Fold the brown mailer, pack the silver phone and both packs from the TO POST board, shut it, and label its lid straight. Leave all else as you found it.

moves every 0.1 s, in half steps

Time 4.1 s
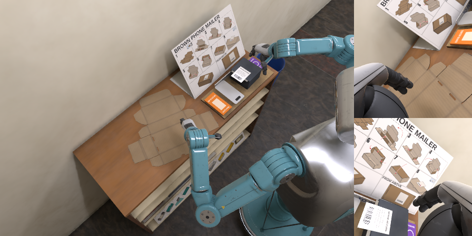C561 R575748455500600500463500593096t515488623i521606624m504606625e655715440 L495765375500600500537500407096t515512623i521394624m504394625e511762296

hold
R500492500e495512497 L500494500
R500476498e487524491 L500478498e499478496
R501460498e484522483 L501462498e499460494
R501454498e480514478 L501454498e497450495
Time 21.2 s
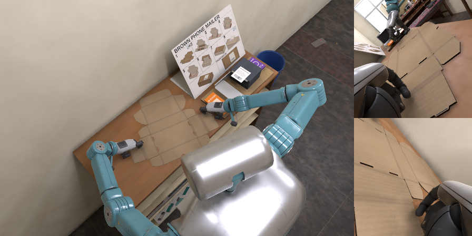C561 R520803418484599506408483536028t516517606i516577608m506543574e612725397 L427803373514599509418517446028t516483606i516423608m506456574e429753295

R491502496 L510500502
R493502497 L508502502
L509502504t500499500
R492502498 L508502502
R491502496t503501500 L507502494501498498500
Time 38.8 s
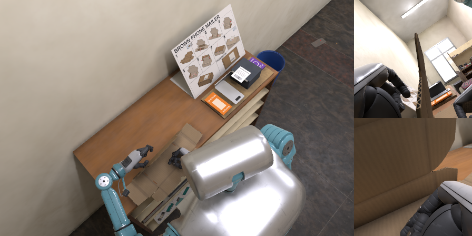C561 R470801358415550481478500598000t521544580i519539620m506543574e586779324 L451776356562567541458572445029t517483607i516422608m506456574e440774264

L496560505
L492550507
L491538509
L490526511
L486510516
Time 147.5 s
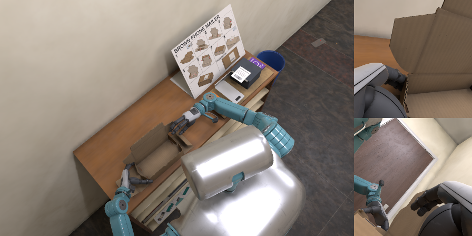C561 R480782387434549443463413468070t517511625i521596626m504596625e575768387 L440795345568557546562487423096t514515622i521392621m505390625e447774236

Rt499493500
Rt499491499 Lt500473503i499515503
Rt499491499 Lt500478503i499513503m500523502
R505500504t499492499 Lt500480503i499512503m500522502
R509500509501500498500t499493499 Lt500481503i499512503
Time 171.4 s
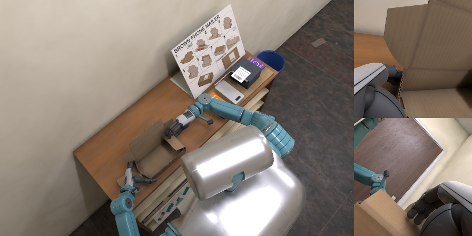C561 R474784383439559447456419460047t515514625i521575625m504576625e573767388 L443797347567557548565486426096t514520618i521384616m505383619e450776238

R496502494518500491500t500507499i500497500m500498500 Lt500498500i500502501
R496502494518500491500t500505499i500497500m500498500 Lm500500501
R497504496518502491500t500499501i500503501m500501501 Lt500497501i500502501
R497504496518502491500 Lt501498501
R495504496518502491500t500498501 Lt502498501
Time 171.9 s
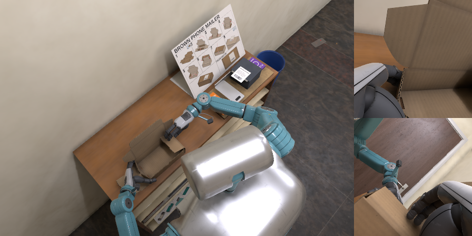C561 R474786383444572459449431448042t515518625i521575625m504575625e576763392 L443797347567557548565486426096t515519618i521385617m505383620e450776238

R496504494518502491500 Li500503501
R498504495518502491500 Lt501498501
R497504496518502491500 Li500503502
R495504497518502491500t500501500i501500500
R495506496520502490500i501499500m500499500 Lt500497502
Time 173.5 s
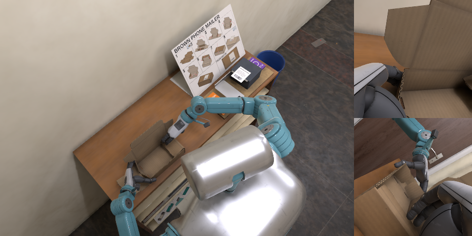C561 R471790381464593500432474431036t515522624i521573625m504572625e574754400 L443797347567557548565486426096t515518619i521386617m505383620e450776238

R496510498519506483500t500504500 Lt500498500i500502500
R497510501517506484500i500497500m500499500
R499512502517508484500t500503500
R498512504516506485500t500503500i500497500m500498500
R499514502512504488500t500503500
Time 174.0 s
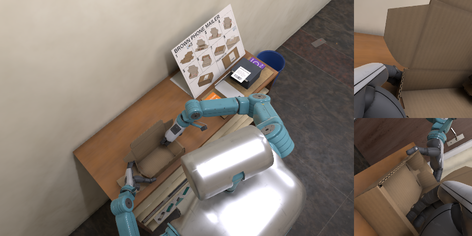C561 R472793382479596517426496433030t515525624i521569625m504571624e568753402 L443797347567557548565486426096t515516619i521386617m505383620e451776238

R501514503512504493500t500503500i500498500m500498500 L500500500t499500501m500501500
R505514504512502499500t500503500i500498500m500498500 Lt499500500
R507514503511502505500t500503500i500497500e513500500 Lt499500500i500501501
R508516506517500515500m500498500
R508516506522498524500t500502500i500497500
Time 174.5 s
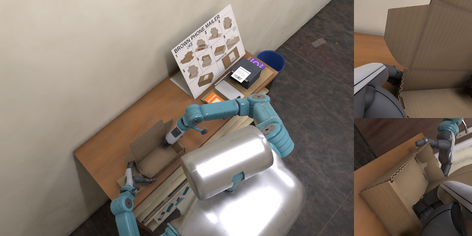C561 R472796384478593528425502434024t515529624i521567625m504568624e569754401 L443797347567557548565486426096t515518619i522386617m505384620e450776238

R509516504525498527500t500502499i500496499m500498500 Lm501501500
R506518501527498528500t500504499i500495499m500497500
R505518498527500526500t500505499i500495499
R505518498526500521500t501506499i500494499m500498500 Lt500500501
R504516500516500512500t502507499
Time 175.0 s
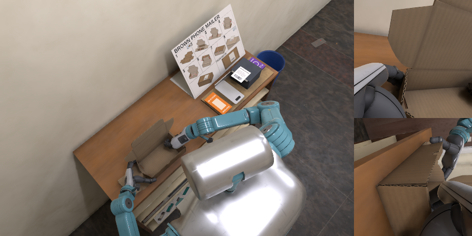C561 R473798384457576548425499434021t514530623i521567625m504565625e580759395 L443797347567557548565486425096t514518619i522386617m506384620e450776238

Rt502508498i500493499m500498499
Rt502509497 Lt500499500m499500500
Rt503510497i500492498m500498499
Rt503511497i500491498 Li500500501
Rt503512497i500490498m500497499 Lt501499500i500499500
Rt503513496 L499500502
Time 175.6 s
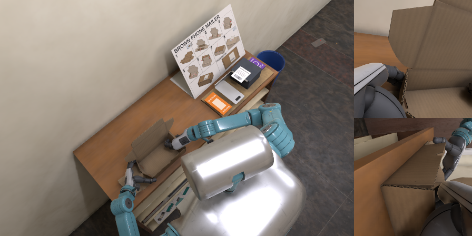C561 R473799384455574550425499433020t514530623i520566625m504564624e581760394 L443797347567557548565486425096t515518619i522385618m505384620e450776238

Rt503514496i500489497 L498500504
Rt504515496
Rt504516495i500488497m500497499
Li500502500
Rt504518494i500487496m500496498 Li500502501
Rt504519494i500486496
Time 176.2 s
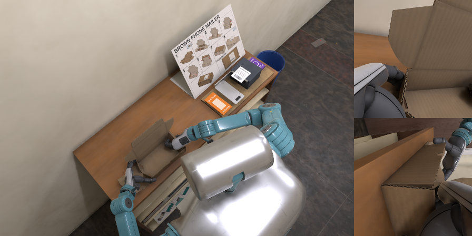C561 R473799384455574550425499433019t515530623i520566625m504563624e581760394 L443797348567557548565486425096t515518619i522386618m505384620e450776238

R502512501504500500500t504520494i500485496
R504512500507500503500t504521493m501496499
R504512500505502503500i500484495m501495499
R502510501502502501500t505522492 Li500502500
R502510501501500498500t505523491i500483494m500495498
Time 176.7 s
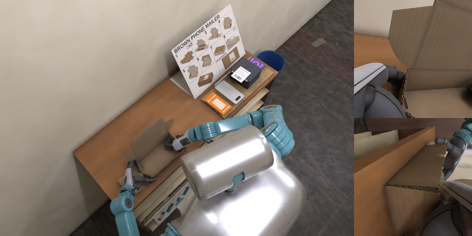C561 R473799384452570553425499434017t515531623i520565624m504562624e583761392 L443797348567557548565486425096t514518619i522387618m505384620e450776238

Li500502501
Rt505527490i500482494m500493498
hold
Rt506527489i500484495m500494498
Rt505524489i500487496m500493498 Li500503501
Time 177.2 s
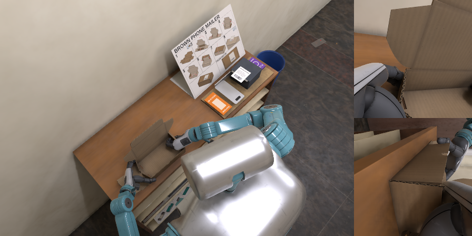C561 R474799385453570553425500434004t515538622i520556623m504558623e583761392 L443797348567557548565486425096t514519619i521386618m505384620e450776238

Rt506525488i500486495m500493498 Lt502498501
R498508495501500503500t506527487i500485494m501492497
R500510496509500509500i499485494
R501512494513500510500
R501514494513500510500 Lt503498501i500503501
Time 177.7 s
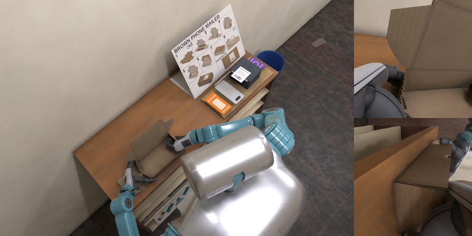C561 R473799384449564558425500434004t515537622i520555623m505556623e585763389 L443797348567557548565486425096t514519619i521387618m505384620e450776238

R500514496511500510500
R502518496513500510500t504528487i500484493 Lt503497501
R502520496513500510500t502516494i500491496m500496498 Li500502501
Rt500502500i499499500m500499500
Rt500499500i499501500m500501500 Lt503497501
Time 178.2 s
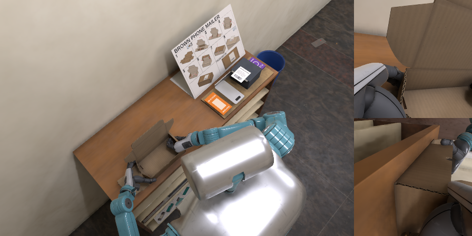C561 R473799384447560560425499434006t514535623i520555624m505556624e586764386 L443797347567557548565486425096t515518619i522388618m505384620e450776238

Ri499502500m500502500 Li500501501
Rt501500499i500503500m500503500 L499500502
Rm500502500 Li499502501
hold
Rt501502499
Ri500502501
Rt501503499
Rt501498502i501507503m499504502 Lt502499500
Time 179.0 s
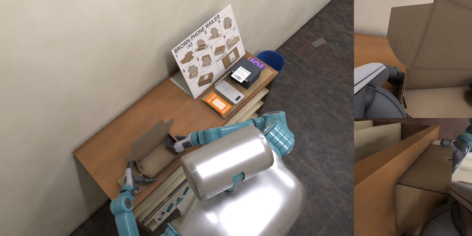C561 R473799384446560560425499434011t515533623i520557624m505559624e586764387 L443797347567557548565487425096t515517619i522387618m505384620e450776238

Rt501500501i501504501m499502501
Rt501504499i501501500m499500500 Li499503500
R503520499507500503500t501506499i500499500 Lt502499501
R502514501501500498500t500503499i500501500m500501500 Lt502500501
R501506503493500492500t500498501i500504501m500503501
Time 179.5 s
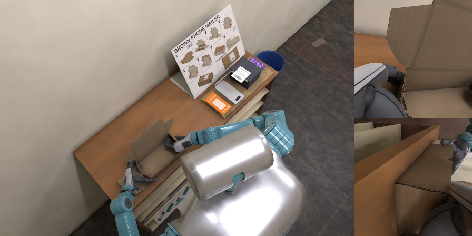C561 R473799384448563558425500434012t515534623i520559624m504561624e585764388 L443797348567557548565486425096t515519619i521388618m505384620e450776238

R499494502486500487500t500492501i501508501m500507501 Li500501501
R498484504482500483500t500492501i501509501m500507501
R496484503486500487500i501508501
Ri500503500 Li501501501
Ri500500501 Lt500498500
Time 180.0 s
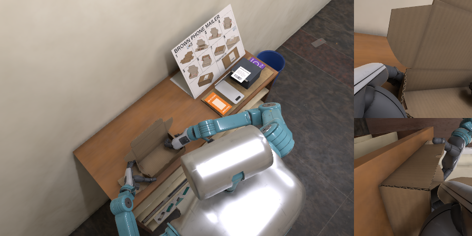C561 R473797384455574551425500434028t515526624i521569625m504569626e581760394 L443797348567557548565486425096t517519619i521387618m505384620e450776238

Ri500499500 Li501501500
Lt499498500
R500496500t500497500i500502500m500502500
R502482501495498496500t500494500i500506500m500506500 Lt499499500
R503466504491496491500 Lt499503500i500497498m500495497
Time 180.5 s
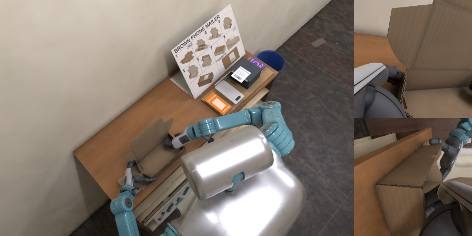C561 R474795384456575549426500433036t515521625i521572626m504573626e581759395 L443797348567557548565486426096t516518619i522387618m505384620e450776238

R503458504487496490500 Lt500513495i499488492m500491493
R504458502485498489500 Lt502513494i499485490m499492494
R505460498481498484500t500497500i500502500m500502500 Li499491495
R508462493479500479500i500502500 L497500496t498502497i500499500
R509464491476500475500t500498500 L486500487i500503503
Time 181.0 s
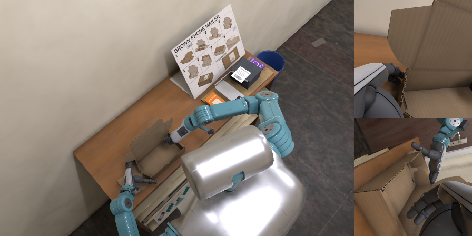C561 R476784383467588535427500432043t515518624i521576626m504576626e576751402 L442797347567557548565486425096t516531612i521374610m504375613e450776238

R507466490477500478500 L475500477t499496501m500504503
R503480495486500487500 L469498472t500495503i500504504m500506504
R501494498 L465488470504498502500i500505504
R500500500498500499500 L457462464509496509500
L454444463510496511500i500503502
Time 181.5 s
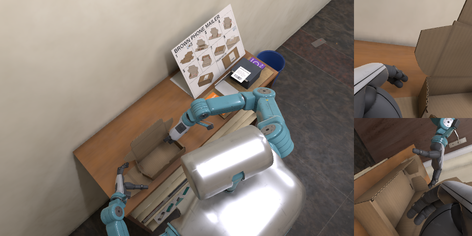C561 R477781382475593527427500432044t515517624i521576626m504576626e572748405 L432791339564558551567492426096t515526615i521380615m504381617e447772231

L469460477507496508500i500501500
L490486493504498502500t500499500i500504502m500502501
L500498500t501500500i501500500m499500500
Li500499500m500499500
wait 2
Lt499500500
Lt499499501i500502502m500501501
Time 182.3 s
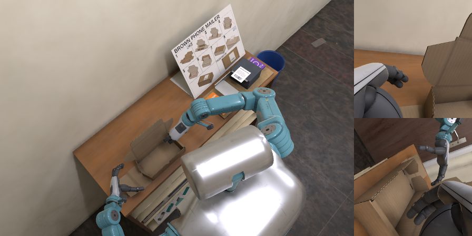C561 R477781382475593527427500432044t515517624i521576626m504576626e572748405 L430788337562557554568495427096t516525616i521381616m504380617e445769227

Lt500495504i500507505m500505503
Lt502491506i500511507m500509506
Lt502489506i500511506m500511506
Lt499491504
Lt499495502m500505502
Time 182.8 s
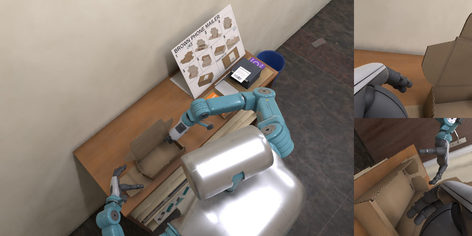C561 R477781382475593527427500432044t515517624i521576626m504576626e572748405 L430788337562557554568495427096t516514622i521393624m504392624e445769227

hold
hold
R484500483488500492500t500497500i500503500m500503500 L495496497509510509500t500497501i500503501m500504500
R467500467479498483500t500498500i500502500m500502500 L491494496518518517500t499492501i500509501m500510500
R457500460474498479500t500493500i500507500m500507500 L487494494521522521500t499489501i500511501m500513500
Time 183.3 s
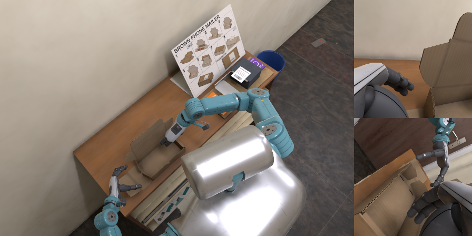C561 R472781377482597518427499431048t515515624i521578626m504579626e566749405 L429787337562558553561506421090t515506624i521402626m504401625e444768226

R457506460474500479500t500492500i500508500m500508500 L489492495521522521500t500488500i500511500m500511500
R457532464481500484500i500507500 L491490496521522521500t500491501i500504500m500502500
R461556470487500490500 L491492496521524521500t500499500m500502500
R477546483494500495500 L489492495523524522500t500496500i500502500m500502500
R492518494 L489492495523522522500t501484499i500510500m500506500
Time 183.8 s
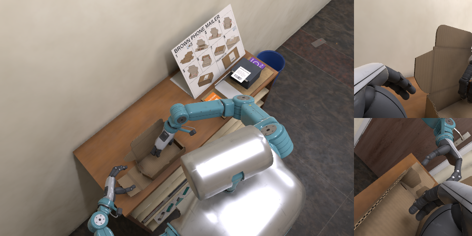C561 R464790369493600505427498432063t515508624i521586626m504586626e552753401 L426785335561559552540533415071t515495625i521409626m504409625e443769229

L492492494520522523500t500500499i500501500m500501500
L492492494520522523500t500505500
L489492495521524521500
L489492495521524521500i500499500
L489492495521522521500
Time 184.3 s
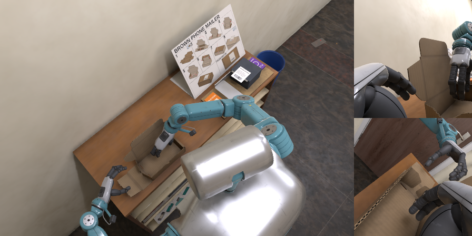C561 R464790369492600505427498432063t515508624i521586626m504586626e552754400 L423782334560561551514555418072t515497625i521410626m504410625e441771235

L491492496521522521500
L492492494520524523500
L490492493520524523500
L489492495521522521500
L491492496521522521500
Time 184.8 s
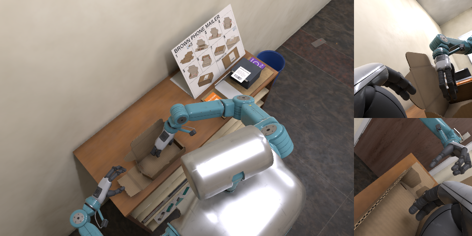C561 R464790369492600505427498432063t515508624i521586626m504586626e552754400 L421780332558563551485571431073t515497625i521410626m504410625e437770242

L491492496521524521500
L489492495521524521500
L489492495521522521500
L490496493521522521500
L485512489516518518500
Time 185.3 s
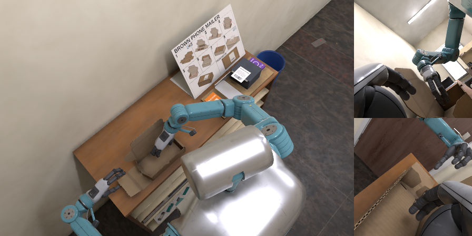C561 R464790369492600505427498432063t515508624i521586626m504586626e552754400 L418779331557564552458577452073t515497625i521410626m504410625e431768250

L483528485511512514500
L487524490506508507500
hold
L500502500
hold
hold
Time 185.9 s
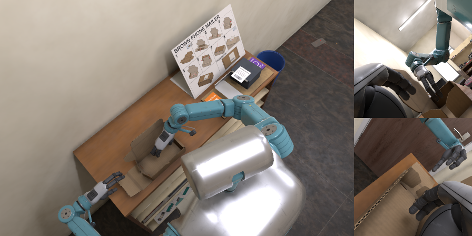C561 R464790369492600505427498432063t515508624i521586626m504586626e552754400 L416783329556564552453577456073t515497625i521410626m504410625e429767253

R500516500 L498510499
R499534502 L496520498
R499540502 L496526498
R500538500 L496524498
R500528500 L498516499
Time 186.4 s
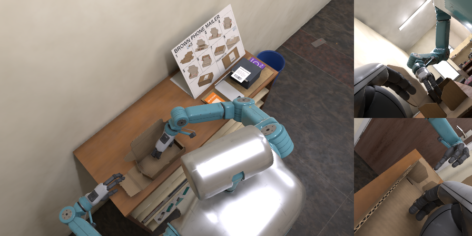C561 R464797369492600505427498432063t515508624i521586626m504586626e553756399 L415788328556564552453577456073t515497625i521410626m504410625e429767254

R500522500
R500516500
R502518501
R502524501
R502530501t501501500 L501502503
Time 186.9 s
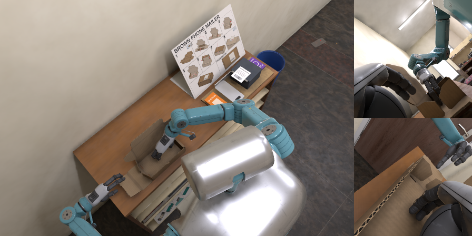C561 R464799369492600506427498432065t514506624i521586626m504586626e553757398 L415788328556564552453577456073t515497625i521410626m504410625e429767255

R503530504 L510510511
L520518523
R505530504t502503501 L525518527
Rt502504501 L525512527
L523506526
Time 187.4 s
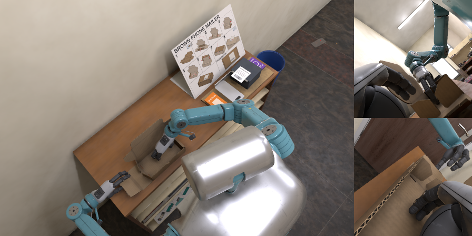C561 R463799369492600506427498432066t514506624i521586625m504586626e552757398 L420791333556564552453576456073t515497625i521410626m504410625e432769256

L521502525
Rt502504501i499501500 L518502522
Rt502505501 L517502519t500502500i500498500m500498501
L516500518
L513498515t500503500m500499500
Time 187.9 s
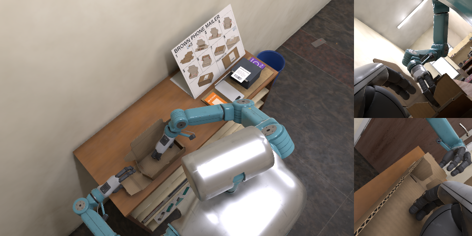C561 R463799369493600506427499432065t514506624i521586625m504586626e552757398 L426791338556565552452576456075t515498625i521408626m504408626e435771258

L506492510501500498500
Rt503505501 L503486508502500496500t500504500i500498500m500498500
L501482507504500495500
Rt503506501 L501480507504500495500t500503500i500497500m500497500
L501476507504500495500
